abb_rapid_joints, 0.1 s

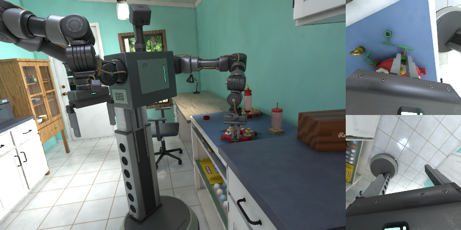R joints -3 119 8 135 -71 23 142, 316 -471 310, 0 0 -100, 0 -100 0, 110. L joints 88 27 -112 103 -68 -7 -92, 486 205 66, 0 0 -100, -98 -22 0, 15. Torso joints 778. Base. Camera 893 -768 481, -63 73 -25, 77 63 -10
T_ROB_R: MoveAbsJ [-3.4,119.1,7.6,135.1,-70.8,22.5,141.8], vmax, fine, tool0;
T_ROB_R: g_MoveTo 110.0;
T_ROB_L: MoveAbsJ [88.3,27.4,-112.0,103.4,-68.3,-6.8,-92.4], vmax, fine, tool0;
T_ROB_L: g_MoveTo 15.3;
Set_torso [777.5];
Set_base [0.0,0.0,0.0];

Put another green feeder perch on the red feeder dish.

T_ROB_L: MoveAbsJ [87.9,27.4,-112.1,103.4,-68.1,-7.2,-93.0], vmax, fine, tool0;
T_ROB_L: g_MoveTo 7.6;
Set_base [-0.2,0.0,0.0];
